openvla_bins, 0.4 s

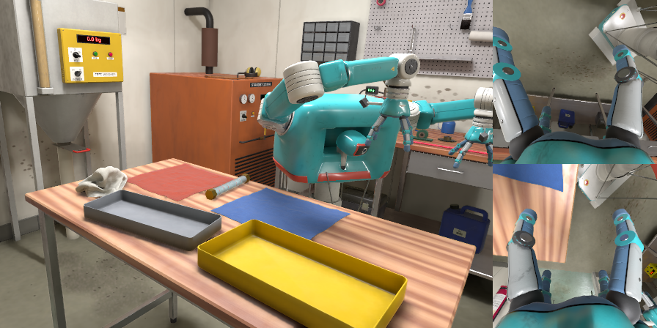R 419 -65 1049, -4 96 28, 96 -4 28, 126, tips 0 -73 123, 72 0 123, 0 72 123, -72 0 123. L 751 1 1186, -4 96 28, -96 4 -28, 126, tips 0 73 123, 96 0 108, 0 -73 123, -96 0 108. Base. Camera 450, 4 -96 -28

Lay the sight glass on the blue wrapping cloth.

128 128 128 128 128 128 255 128 128 128 128 128 128 128 128 128 128 128 128 127 128 128 128 128 128 255 128 128 128 128 128 128 128 128 128 128 128 128 126 135 87
